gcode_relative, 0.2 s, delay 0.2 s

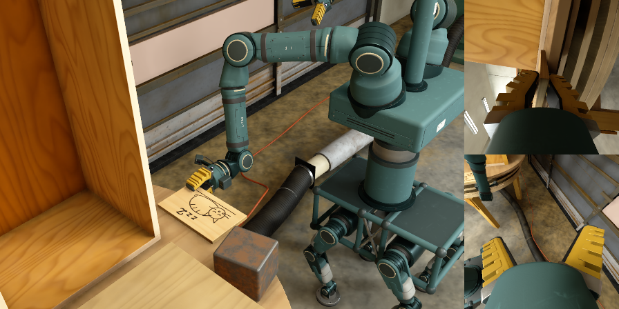R 489 -86 285, 38 78 -50, 92 -32 21, 87. L 329 629 6, 1 100 0, 0 0 -100, 9. Camera -557 1348 923, 58 -58 -58, -73 -69 -4

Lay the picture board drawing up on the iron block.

T2 G91 G1 X-7.5 Y3.2 Z30.8 A1.8 B0.0 C0.0 S3.0
